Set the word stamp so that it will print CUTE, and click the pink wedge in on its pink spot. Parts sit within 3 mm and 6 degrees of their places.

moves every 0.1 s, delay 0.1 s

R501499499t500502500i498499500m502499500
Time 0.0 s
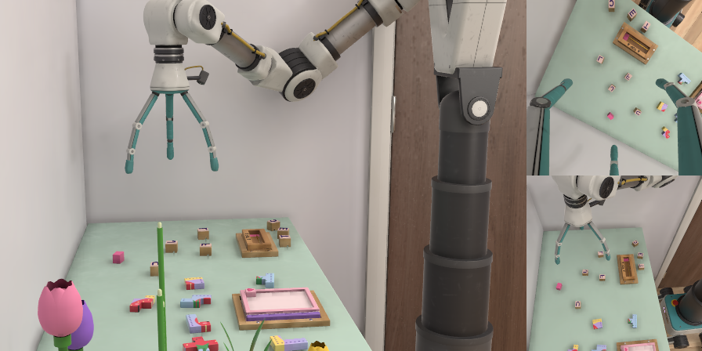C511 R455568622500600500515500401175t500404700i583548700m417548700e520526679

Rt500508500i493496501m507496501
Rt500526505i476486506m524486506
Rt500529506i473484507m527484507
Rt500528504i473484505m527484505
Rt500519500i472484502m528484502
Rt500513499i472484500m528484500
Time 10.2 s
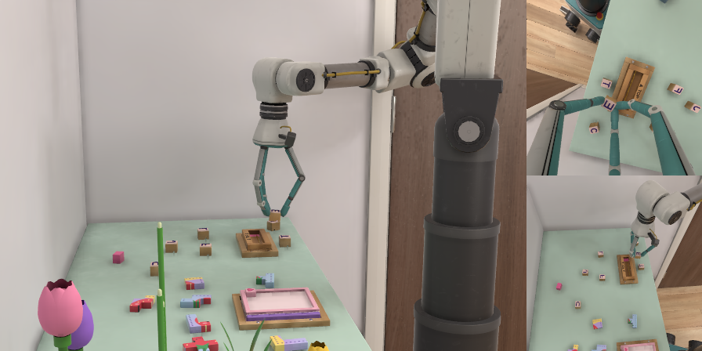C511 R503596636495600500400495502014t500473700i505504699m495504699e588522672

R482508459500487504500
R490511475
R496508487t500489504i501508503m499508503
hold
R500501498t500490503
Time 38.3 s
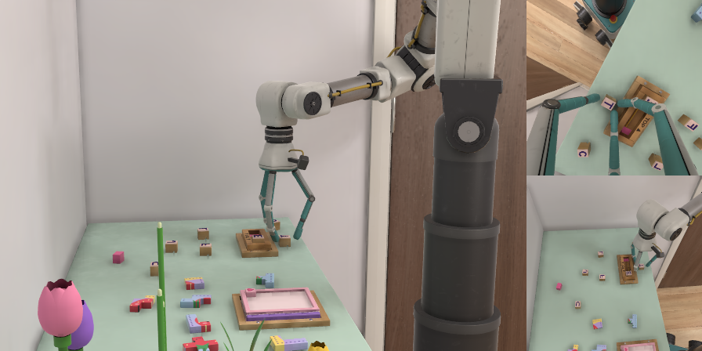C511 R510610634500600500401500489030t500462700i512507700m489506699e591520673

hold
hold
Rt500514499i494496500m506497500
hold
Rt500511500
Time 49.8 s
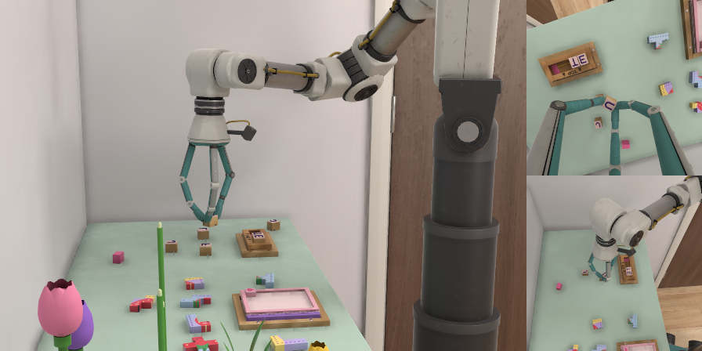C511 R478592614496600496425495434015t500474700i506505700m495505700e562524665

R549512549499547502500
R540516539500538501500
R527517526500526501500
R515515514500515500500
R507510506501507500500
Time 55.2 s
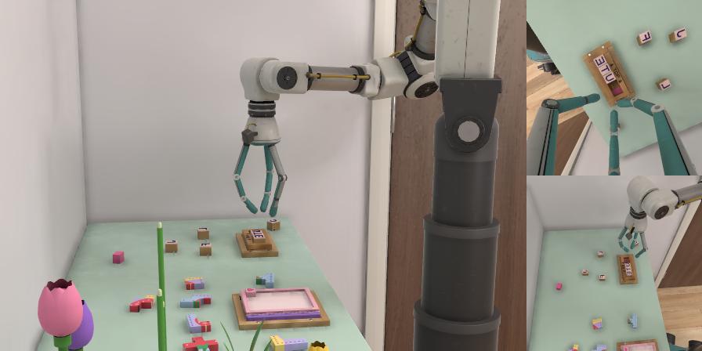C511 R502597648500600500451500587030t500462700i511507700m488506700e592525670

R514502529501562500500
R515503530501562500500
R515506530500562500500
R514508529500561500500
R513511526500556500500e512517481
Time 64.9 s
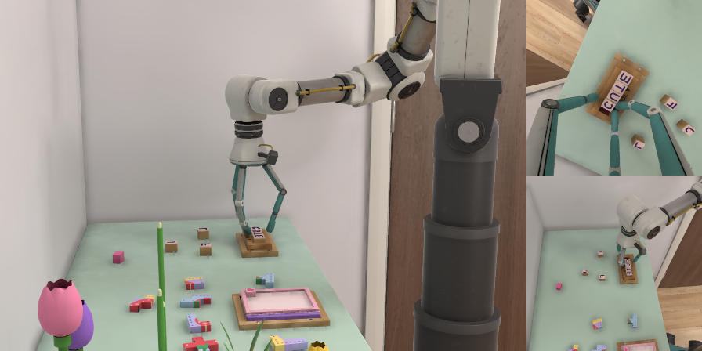C511 R495606637502600505401502488029t500460700i506506700m489508701e578525669

R499498499i508502500
R497498499i503501503
R497492499
R498482499t500501499i498499500m500499499
R491473495500495500500i498498499
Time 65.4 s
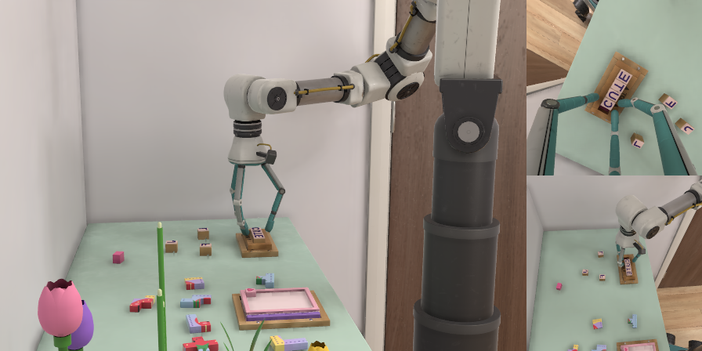C511 R494604637501600505401502488032t500460700i511508701m489507701e577524669

R478469487499487500500t500502499i500499498
R460472478499476500500t500501500
R443479469499467500500m499500500
R432487464499460500500
R426492461499456500500
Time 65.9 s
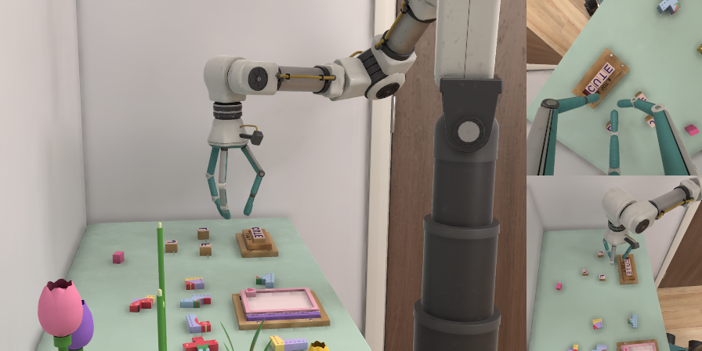C511 R478595629500600504410502457030t500462699i511507699m489507700e560524664

R424497460499455500500
R423501460499454500500
R424505460498454500500
R425510460499454500500
R431515463499458500500
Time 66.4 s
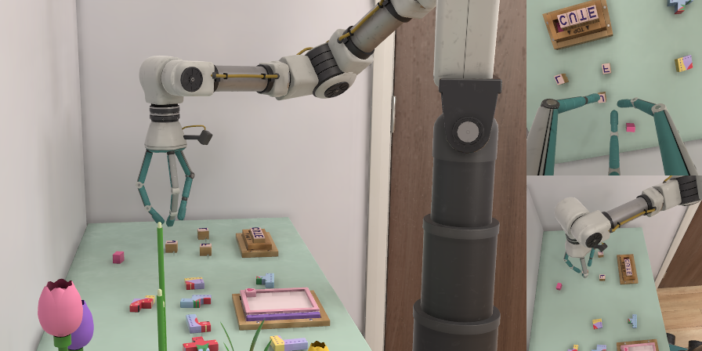C511 R447597613501600501453501412030t500462699i511507699m489507700e531521647

R441520468499464500500
R457521477500474501500
R474520486500484501500
R488515494500492502500
hold
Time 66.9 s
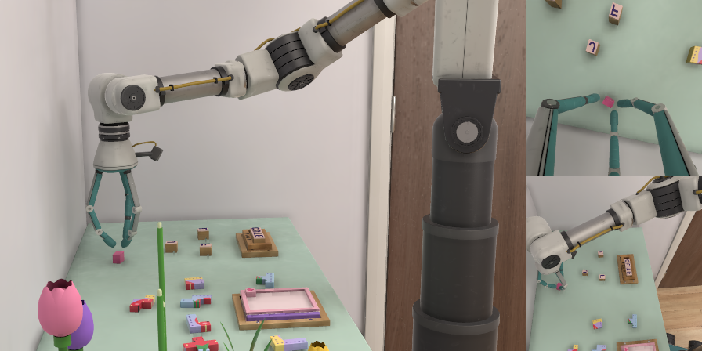C511 R430605603501600500486500401030t500462699i511507699m489507700e516516630

R500503499500499501500
hold
hold
hold
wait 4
R500505499500501500500
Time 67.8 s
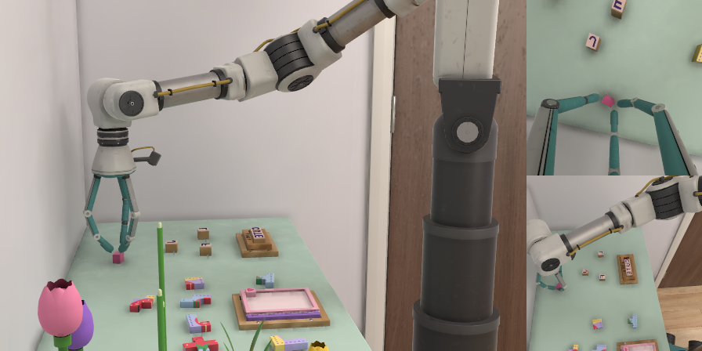C511 R429606603500600500487500401030t500462699i511507699m489507700e516517629

R499510499
R499513499500502500500
R499511498
R500506498
hold
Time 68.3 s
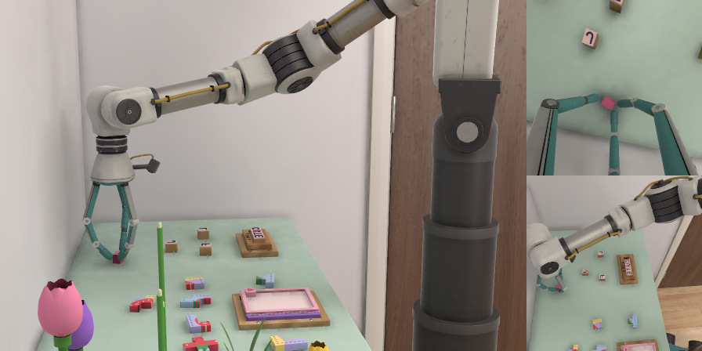C511 R429610603500600500486500401030t500462699i511507699m489507700e516518626

hold
hold
Rt500514500i494496500m506497499
hold
Ri495497500m505497500
Rt500507500i496497500m503497500
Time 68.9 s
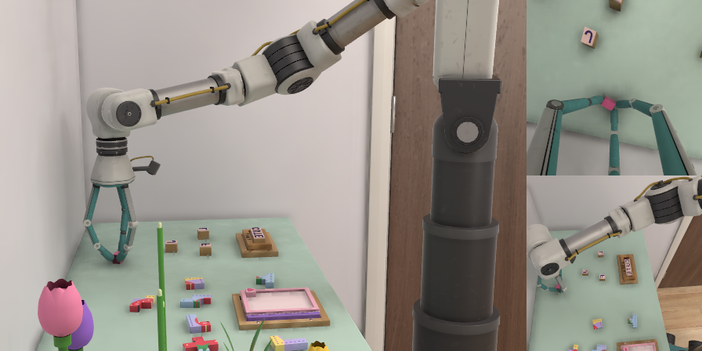C511 R429610603500600500485500401018t500472700i508505700m492505700e516518626

R501499499t500510499i495495499m505495500
Rt500514498i493493498m507493498
Rt500516496i492491496m508491497
Rt500518495i492489495m508490495
Rt500519493i491487493m509488493
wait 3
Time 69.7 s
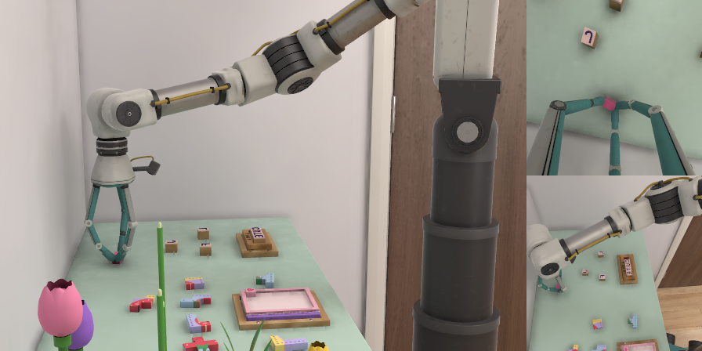C511 R429611603500600500485500401015t500474699i506505699m494505699e516518626

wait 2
R501487499
R503475501500501500500
R514462507500507500500
R528458515499515500500e523498544
R548461527498526501500e541505559
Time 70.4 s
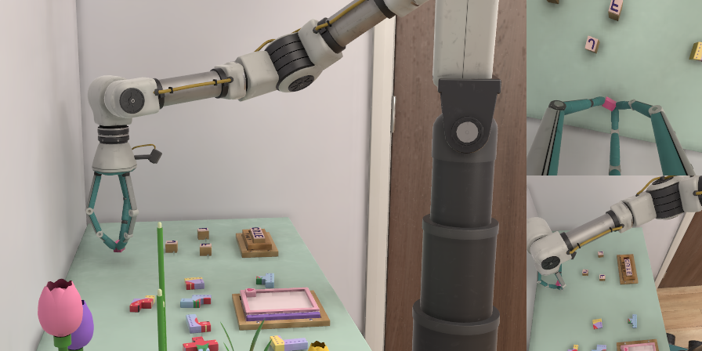C511 R432601605500600500479500402015t500474699i506505699m494505699e519517634

R563466536498535501500e557508565
R575476542497541501500
R579482544497544501500
R581490545497545501500
R581495545498545501500
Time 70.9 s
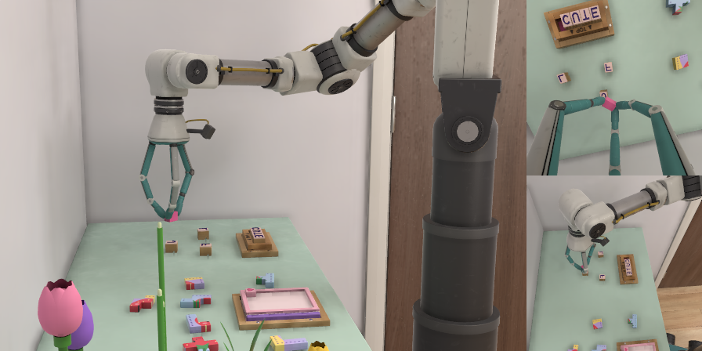C511 R459592622496600497432495427015t500474699i506505699m494505699e547521660

R581501544498545501500
R579507543499544502500
R570513537499540502500
R558518531499533501500
R539519520499522500500
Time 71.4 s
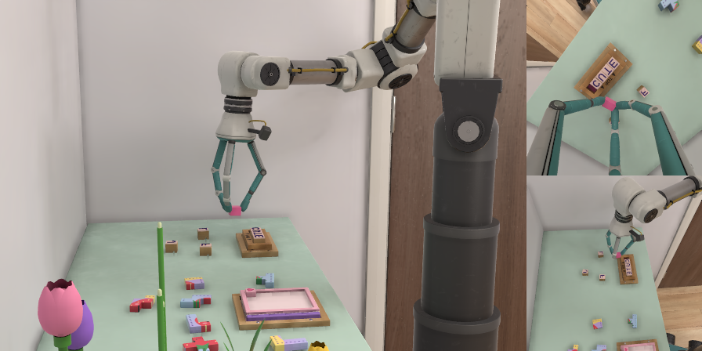C511 R489596639492600498403491477015t500474699i506505699m494505699e579518674

R522517511500513500500
R510511504
R504505501
hold
hold
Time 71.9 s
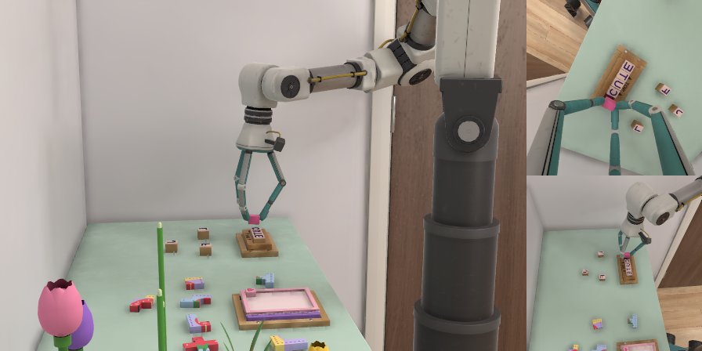C511 R495600642491600499401491488015t500474699i506505699m494505699e585517675

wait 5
R500502499499501500500
R500504499
R500507498
R501507497
R501507497
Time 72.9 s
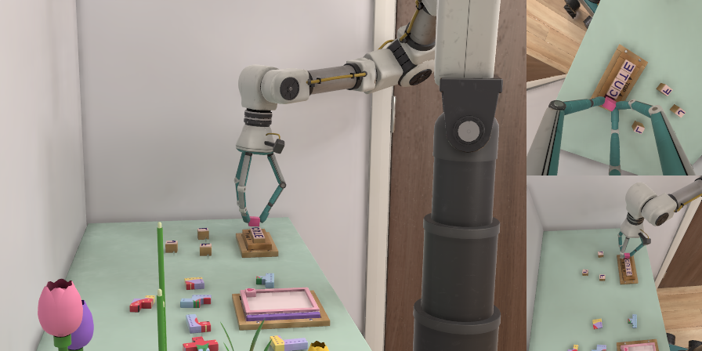C511 R494602642492600498401492489015t500474699i506505699m494505699e585518675

R501506498
R502505499
R503504499
R502504499500501497500
R499504499501500494500
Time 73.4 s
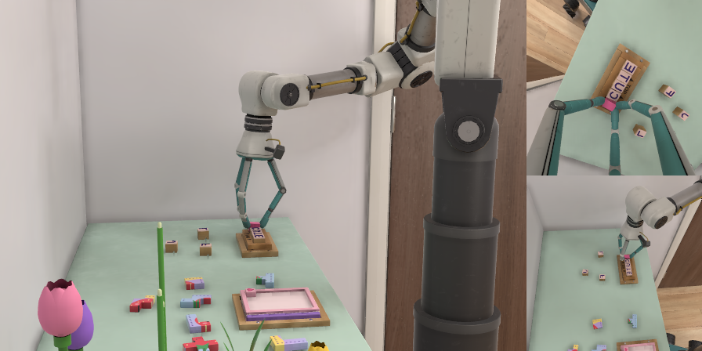C511 R495605642492600498401492489015t500474699i506505699m494505699e585519674

R497504498501500493500t500502500i500497500m501497500
R497503498501500494500t500503501i500495501m501495500
R498501498501500496500t500506502i499493501m501493501
Rt500510501i497491500m502491500
Rt500514498i496490498m503490498
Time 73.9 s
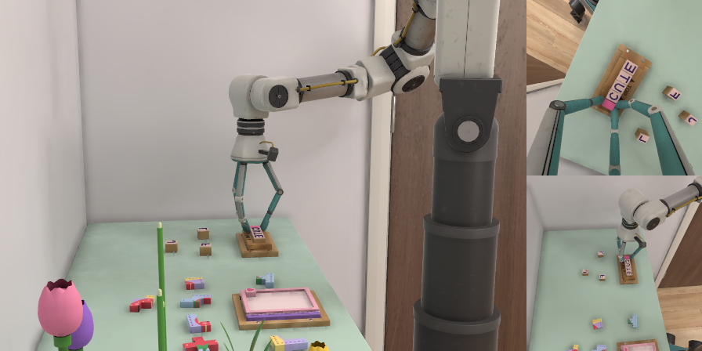C511 R494606642499600499401499489017t500472702i507504701m493504701e580521672

Rt500517495i495489496m504490496
hold
hold
Rt500480500i507504501m493504501
Rt500479500i511506501m489506501
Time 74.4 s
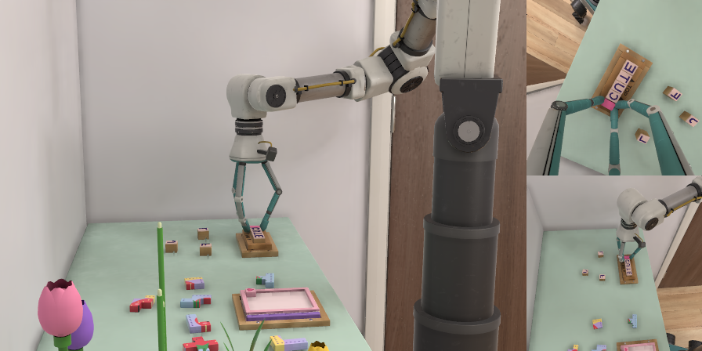C511 R494606642500600499401500489016t500472701i506504701m494504701e580521672

Rt500477500i514508501m486508501
Rt500486499i513508501m488507501
Rt500500499i507505502m495504502
Rt500507500i498500502m504498502
hold
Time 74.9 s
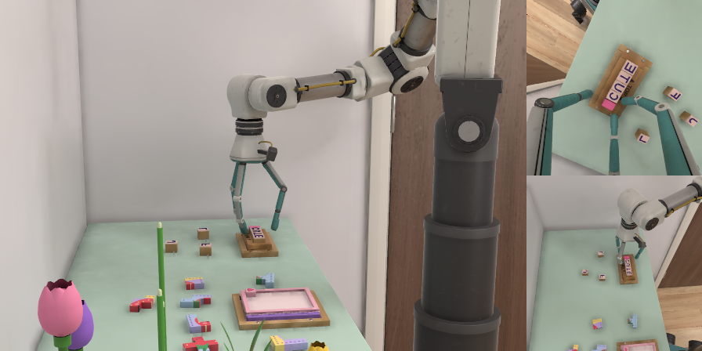C511 R494606642500600499401500489051t500449700i519511702m481511702e580521672

Rt500505501m512493499
Rm517491496
Rm519490494
Rm503499499
Rm493503501
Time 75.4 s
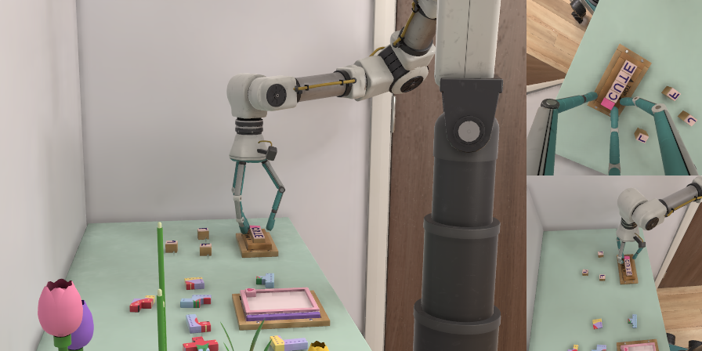C511 R494606641500600499401499489031t500456701i517510703m499503699e580521672

Rm483506502
Rm481507502
Rm495502501
Rm504499500
Rm508497500
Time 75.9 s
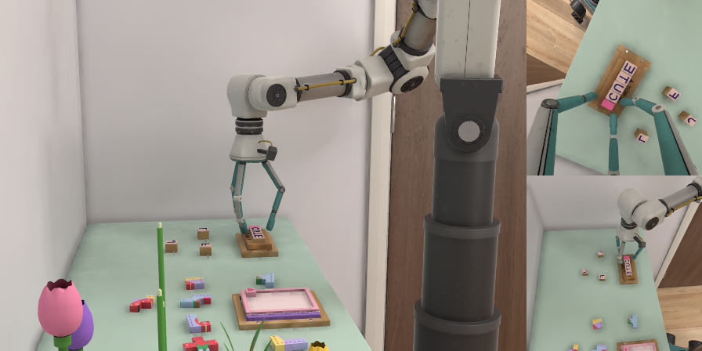C511 R494606641500600499401500489043t500456701i516510703m482509702e580521672

Rm505498500
Rm503499500
hold
hold
hold
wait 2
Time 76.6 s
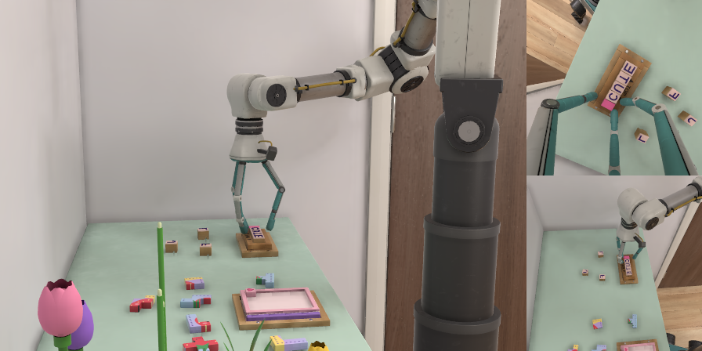C511 R494606641500600499401500489037t500456701i516510703m490506702e580521672

hold
hold
hold
hold
hold
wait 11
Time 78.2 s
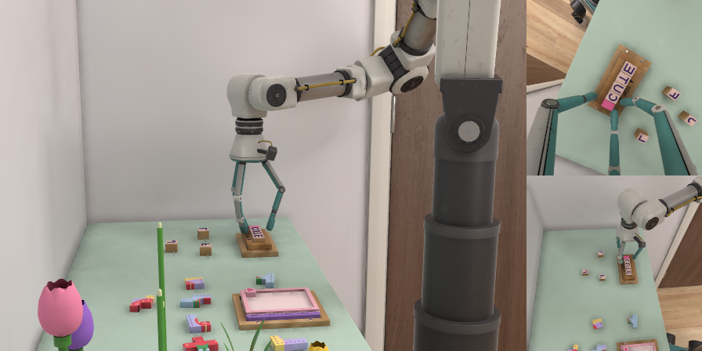C511 R494606641500600499401500489037t500456701i516510703m490506702e580521672

hold
hold
hold
hold
hold
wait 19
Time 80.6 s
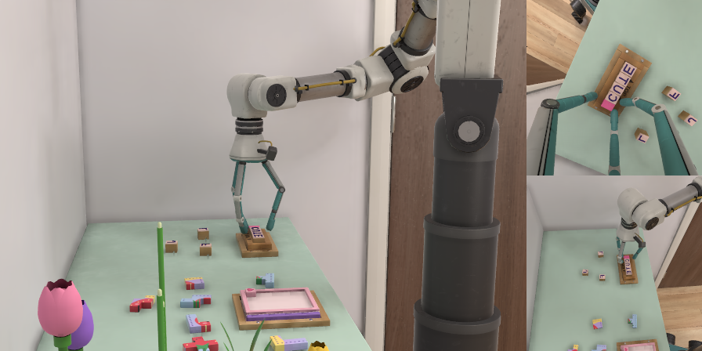C511 R494606641500600499401500489037t500456701i515510703m490506702e580521672

hold
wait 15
R500495499
R500490500
R502486502
R506486504t500503499m500500499
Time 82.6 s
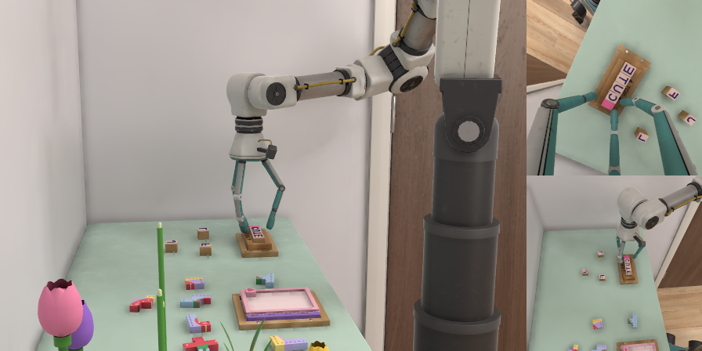C511 R494604642500600499401500489037t500456701i516510703m490506702e580520672

R511492507t500504499m499500499
R515498509501500500500t500505499m499500499
R513501507t500503499m499500499
hold
hold
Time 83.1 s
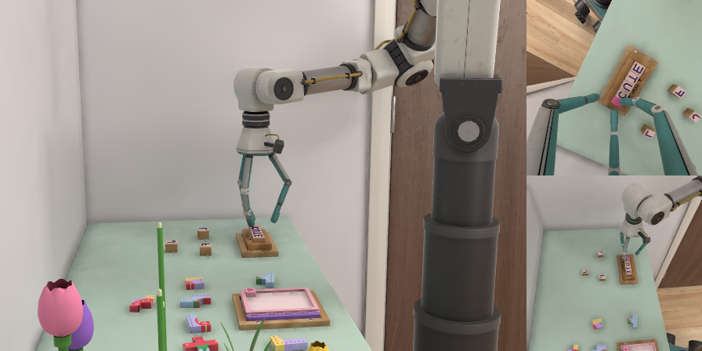C511 R498603645500600500401500489034t500462700i516511703m489506700e584517675

Ri497498500
Ri495497500
Ri494497500
Ri496498500
R501501500
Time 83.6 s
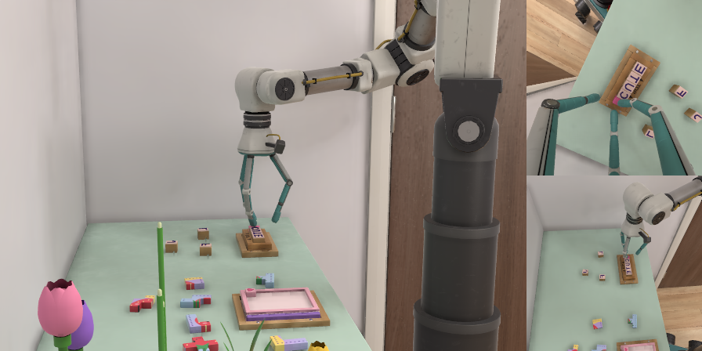C511 R498603645500600500401500489030t500462700i510507703m489506700e584517675

R502504502i499499500
R503509503
R503513502
R503516502
R503517502
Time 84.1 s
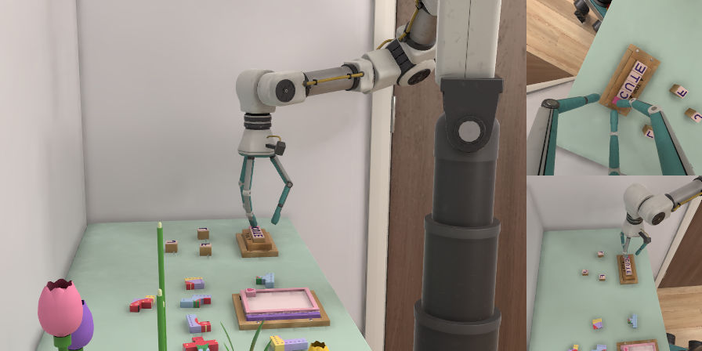C511 R498604645499600499401499489028t500462700i509505701m489506700e584517675

R504517503
R505516503
R506510503
R506502504
R505497503
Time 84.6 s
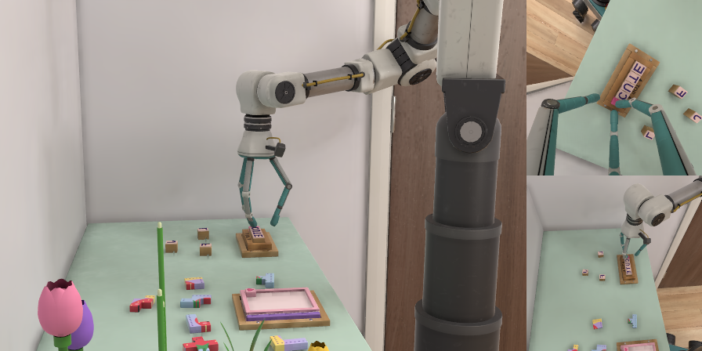C511 R498604645499600499401498489029t500462700i509506700m489506700e585517675

R504494503
R503494501i498499501
hold
Ri498499500
hold
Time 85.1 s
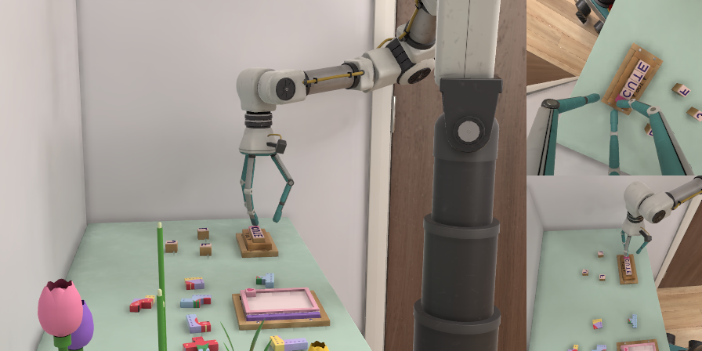C511 R499603646500600500401500489028t500462700i509506703m489506700e585516676

hold
hold
hold
R500487499t500511500i506503498m491505500
R500473499t500509500i517509497m486508500
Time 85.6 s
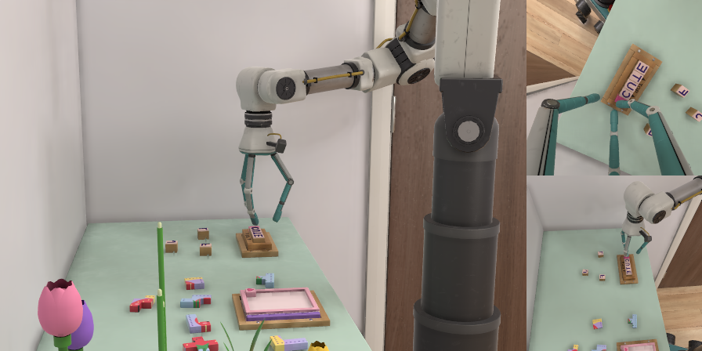C511 R499602646500600500401500489028t500464700i509506703m487507700e585516676

R500457499t500502500i521511497m483510500
R501447499t500490500i521511498m484510500
R501443499t500488500i515508499m487508500
R501445499
R501456499
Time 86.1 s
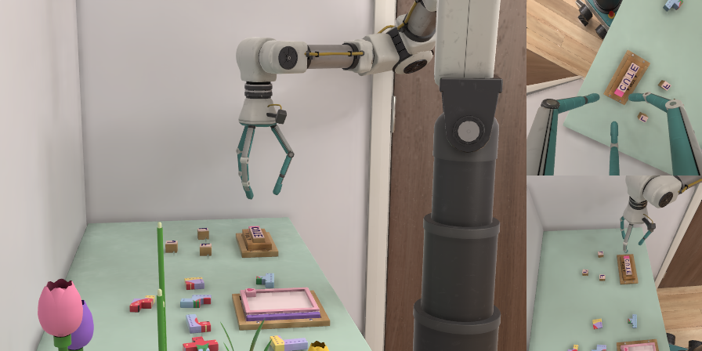C511 R499583646500600500401500489070t500458700i536521699m464521700e584509680

R501469498
R501483498
hold
R501496499
hold
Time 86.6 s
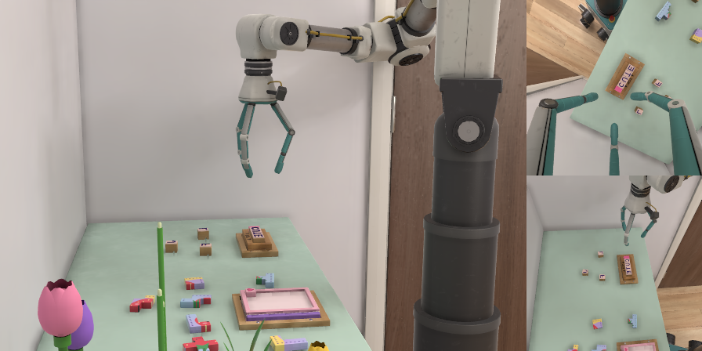C511 R499575646500600500401500489072t500458700i537521699m463521700e583506681

hold
hold
hold
hold
hold
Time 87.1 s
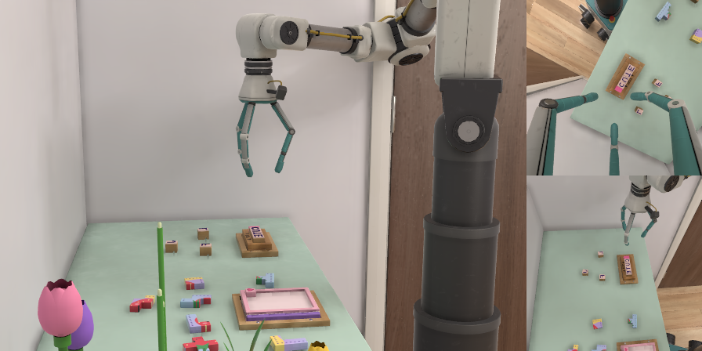C511 R499575646500600500401500489072t500458700i537521699m463521700e583506681

hold
hold
hold
hold
hold
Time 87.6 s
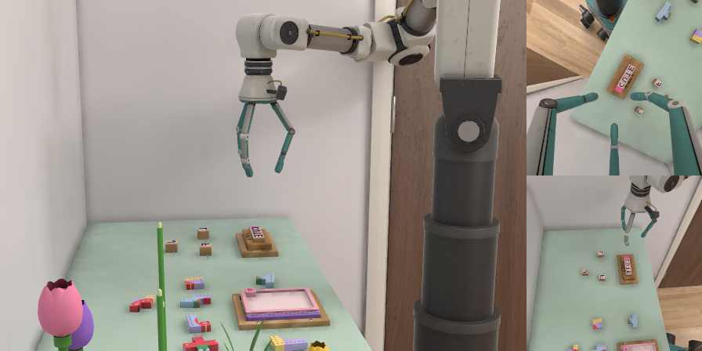C511 R499575646500600500401500489072t500458700i537521699m463521700e583506681

done
